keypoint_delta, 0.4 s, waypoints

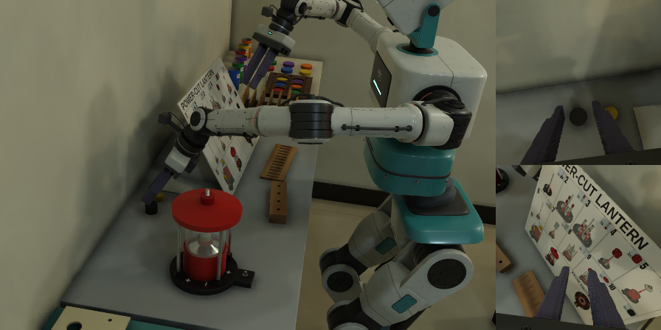R 47 578 1569, -43 85 -31, -58 0 81, 30. L -191 765 1220, -52 85 9, 17 0 99, 46. Base. Camera 819, 3 48 88, 100 -7 0

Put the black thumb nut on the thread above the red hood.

R500500500 L501528497498498500498499500 B500500500
